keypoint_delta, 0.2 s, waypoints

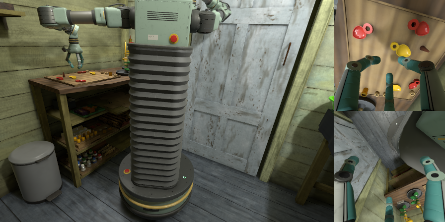R 135 -54 1228, 0 100 0, -100 0 8, 142, tips 0 -82 147, 71 41 147, -71 41 147. L -624 218 1247, 0 100 0, -98 0 -22, 46, tips 0 31 146, 27 -16 146, -27 -15 146. Base. Camera 1117, 2 39 92, 100 -6 0

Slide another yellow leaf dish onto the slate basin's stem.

R500500500i500500500 L479526478495499498503500501t500499500i500500500m500500500 B500500500
